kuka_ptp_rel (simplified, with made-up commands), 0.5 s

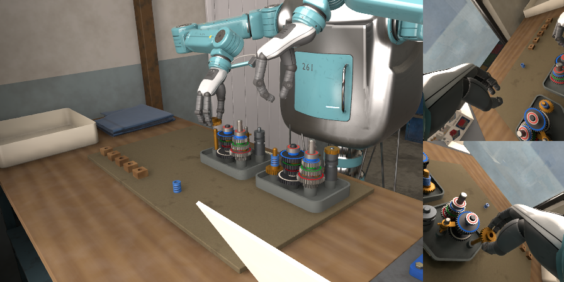R joints 89 46 -88 132 46 -81 76, 449 -127 935, 0 -1 -100, 98 21 0, 33, tips 15 21 124, 24 69 126, 7 68 125. L joints 101 49 -76 120 70 -79 52, 497 150 1054, 0 0 -100, -94 34 0, 16, tips 15 -31 124, 24 -62 125, 6 -62 125. Torso joints 270. Base. Camera 1048 652 1227, -57 -75 -34, -78 62 -6

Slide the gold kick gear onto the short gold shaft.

R: PTP_REL {A1 -0.71, A2 -0.57, A3 -0.42, A4 -0.23, A5 -1.09, A6 -0.01, A7 0.47}
R: GRIP(18.5)
L: PTP_REL {A1 -0.02, A2 0.09, A3 0.02, A4 0.04, A5 0.02, A6 0.04, A7 -0.03}
L: GRIP(15.7)
